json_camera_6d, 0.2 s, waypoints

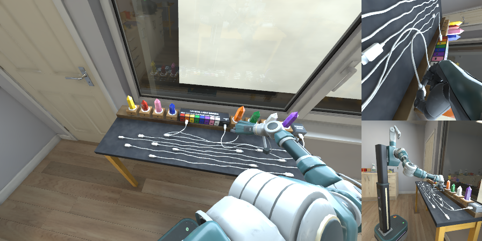R 348 62 804, 8 5 100, -99 -9 9, 1, tips 19 35 107, 19 57 108, 6 45 63, -10 43 56, -22 42 51. Base. Head -35 48. Camera 693, 0 -67 -75
{"arm": {"position": [0.348, 0.062, 0.804], "rotation": [-0.095, 0.995, -0.044, -0.992, -0.090, 0.089], "gripper": 0.001, "thumb": [0.019, 0.035, 0.107], "index": [0.019, 0.057, 0.108], "middle": [0.006, 0.045, 0.063], "ring": [-0.010, 0.043, 0.056], "little": [-0.022, 0.042, 0.051]}, "base": [0.000, 0.000, 0.000], "head": [-0.608, 0.838]}

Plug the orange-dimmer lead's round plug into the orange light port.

{"arm": {"position": [0.347, 0.062, 0.809], "rotation": [-0.083, 0.996, -0.045, -0.994, -0.079, 0.079], "gripper": 0.000, "thumb": [0.020, 0.058, 0.090], "index": [0.023, 0.035, 0.092], "middle": [0.006, 0.045, 0.062], "ring": [-0.010, 0.043, 0.056], "little": [-0.021, 0.041, 0.052]}, "base": [0.000, 0.000, 0.000], "head": [-0.608, 0.838]}
